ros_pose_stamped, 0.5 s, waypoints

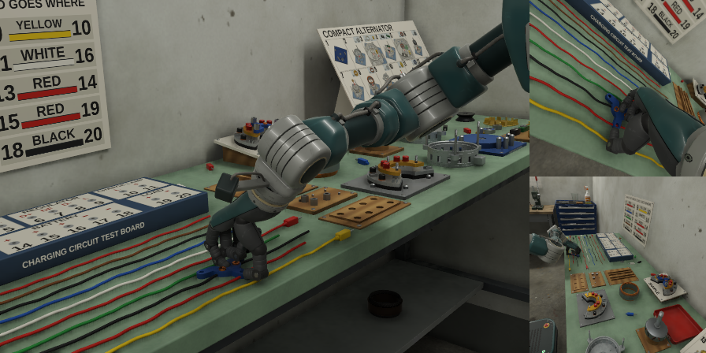R 428 230 -11, -1 -1 -100, 100 -3 -1, 20, tips 17 22 107, 17 70 108, 6 44 74, -10 40 66, -22 39 60. Base. Camera -178 815 368, 66 -71 -27, -74 -67 -4
pose: {position: {x: 0.4275, y: 0.2303, z: -0.0105}, orientation: {x: 0.719, y: 0.696, z: -0.005, w: 0.001}}
gripper: {position: 0.0200}
thumb: {thumb_x: 0.0170, thumb_y: 0.0217, thumb_z: 0.1069}
index: {index_x: 0.0168, index_y: 0.0697, index_z: 0.1080}
middle: {middle_x: 0.0061, middle_y: 0.0437, middle_z: 0.0742}
ring: {ring_x: -0.0099, ring_y: 0.0401, ring_z: 0.0658}
little: {little_x: -0.0216, little_y: 0.0390, little_z: 0.0596}
base: {forward: 0.0000, left: 0.0000, turn_left: 0.000}

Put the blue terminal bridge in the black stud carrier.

gripper: {position: 0.0045}
thumb: {thumb_x: 0.0166, thumb_y: 0.0251, thumb_z: 0.1049}
index: {index_x: 0.0179, index_y: 0.0644, index_z: 0.1058}
middle: {middle_x: 0.0062, middle_y: 0.0438, middle_z: 0.0700}
ring: {ring_x: -0.0099, ring_y: 0.0401, ring_z: 0.0617}
little: {little_x: -0.0201, little_y: 0.0390, little_z: 0.0554}
